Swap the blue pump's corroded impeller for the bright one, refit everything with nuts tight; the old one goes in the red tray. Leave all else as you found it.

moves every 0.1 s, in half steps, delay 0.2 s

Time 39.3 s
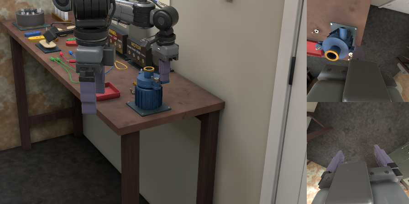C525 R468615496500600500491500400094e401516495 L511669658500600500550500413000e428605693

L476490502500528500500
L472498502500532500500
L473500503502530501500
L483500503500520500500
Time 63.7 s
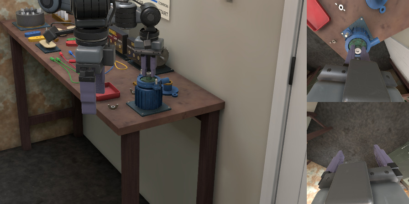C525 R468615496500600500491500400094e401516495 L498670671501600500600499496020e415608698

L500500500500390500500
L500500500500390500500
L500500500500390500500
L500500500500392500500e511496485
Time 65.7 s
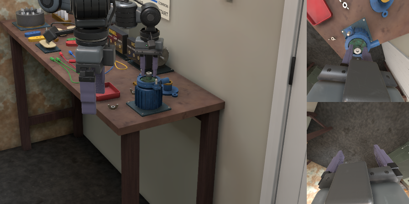C525 R468615496500600500491500400094e401516495 L498670671500600500597500478030e415608699

L500500500499610502500
L500500500499610502500
L501500498498610499500
L500500497500608500500
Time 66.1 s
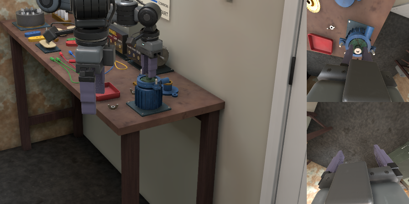C525 R468615496500600500491500400094e401516495 L498670671500600501538501407030e413608700

L500500500500608500500
L502500501499610502500
L498500499499610502500
L500500500500608500500
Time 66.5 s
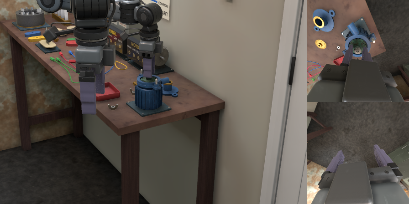C525 R468615496500600500491500400094e401516495 L498670671500600500466500406030e413608700

L502500501500608500500
L502500501500610500500e528498498
L498500499500610500500
L500498500500610500500
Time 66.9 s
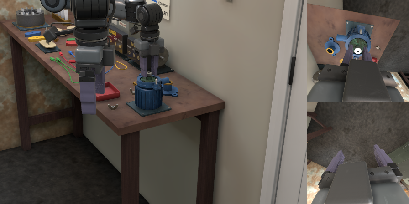C525 R468615496500600500491500400094e401516495 L499670671500600500407500464030e416608700

L500500500500610500500
L501500498500608500500e523494502
L500500500500600503500e507498497
L498500499500562503500
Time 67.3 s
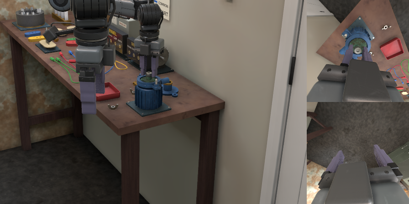C525 R468615496500600500491500400094e401516495 L499670671501600500411501546030e423607701

L498500499500522500500
hold
hold
L500502500500498500470
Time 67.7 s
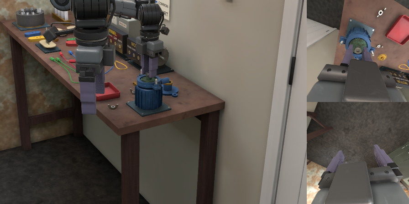C525 R468616496500600500491500400094e401516495 L498670671500600500436500576030e424606700

hold
hold
hold
hold
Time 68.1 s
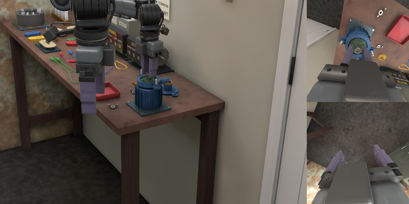C525 R468615496500600500491500400094e401516495 L498670671500600500435500576030e424606701

hold
L500498500500492500500
L500498500500454500500
L500498500500412500500
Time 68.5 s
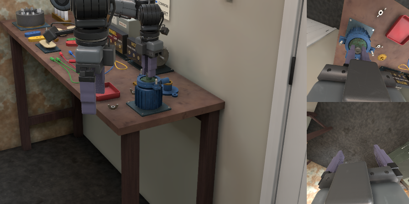C525 R468615496500600500491500400094e401516495 L498670671500600500434500575020e424606701

L500498500500392500500
L500498500500390500500
L501498498500388500500
L501498498500388500500
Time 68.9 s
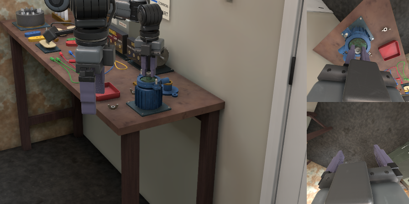C525 R468615496500600500491500400094e401516495 L498670671500600500400500509020e418607700

L501498498500390500500
L501498498500390500500
L501498498500390500500
L501498498500390500500
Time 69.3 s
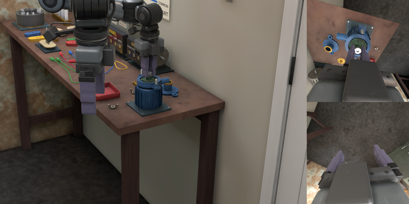C525 R468616496500600500491500400094e401516495 L498670671500600500428500431020e414608700

L501498498500390500500
L501498498500390500500
L503498500500390500500
L503498500501390498500
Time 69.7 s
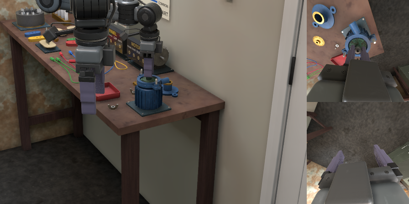C525 R468615496500600500491500400094e401516495 L498670671500600500494500400020e413608700

L502498501501392498500
L502498501500392500500
L502498501500390500500
L502498501500390500500
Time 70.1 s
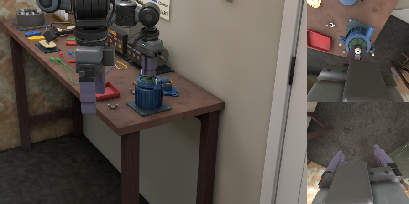C525 R468615496500600500491500400094e401516495 L498670671500600500571500429020e413608699

L502498501500392500500
L502498501500390500500
L502498501500390500500
L500498500500390500500
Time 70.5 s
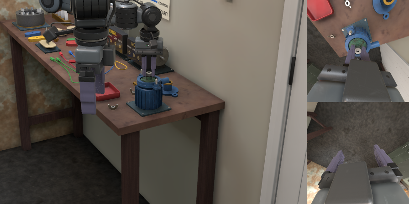C525 R468615496500600500491500400094e401516495 L498670671500600500600500506020e416608697

L500498500500390500500
L500498500500392500500e522496484
L500498500500392500500e512498494
L500498500500398500510e504500501
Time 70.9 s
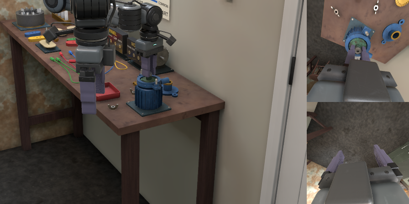C525 R468615496500600500491500400094e401516495 L498670671500600500561500579020e420607693

L500498500500438500500
L500498500500480500500
hold
L499502502500508500500
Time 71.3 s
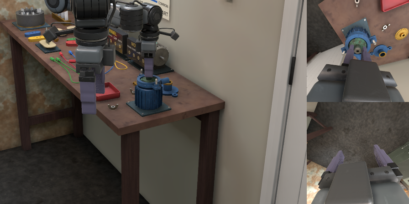C525 R468615496500600500491500400094e401516495 L498669671500600500505500600030e422606692

L500502500500548500500
L500500500502590501500
L499500502502606501500
L499500502500608500500
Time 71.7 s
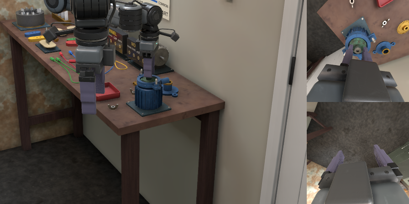C525 R468615496500600500491500400094e401516495 L499669671500600500531500595030e421607693

L498500499497610500500
L500500500499610502500
L500500500500608500500
L500500500498608499500
